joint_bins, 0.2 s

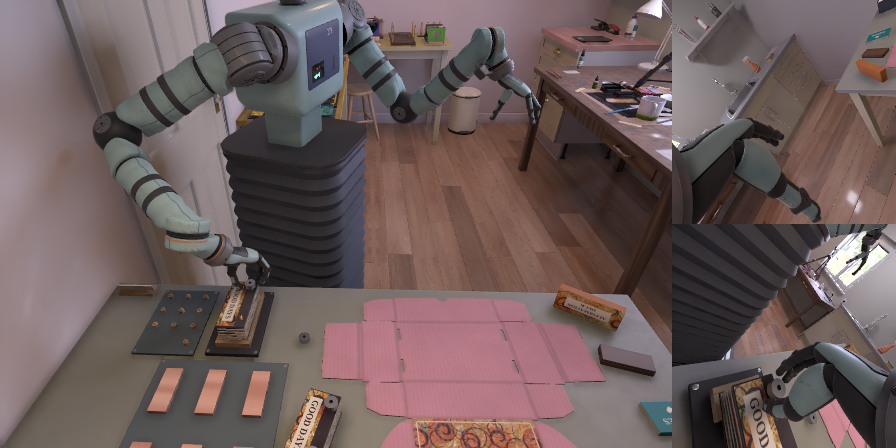R joints -56 38 23 113 112 -73 -68, 67 -427 903, 0 0 -100, 61 79 0, 32, tips 12 17 104, 20 62 105, 5 62 106. L joints 37 3 3 104 45 -128 53, 524 183 1116, 0 0 -100, -100 0 0, 81, tips 13 10 103, 18 -89 104, 3 -90 105. Torso joints 401. Base. Camera 525 -971 1519, -34 75 -57, 92 40 -3

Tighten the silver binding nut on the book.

144 157 114 118 150 85 92 100 128 128 128 128 128 128 128 128 128 128 128 128 128 128 127 128 255 128 128 128 128 128 128 128 128 128 128 128 128 128
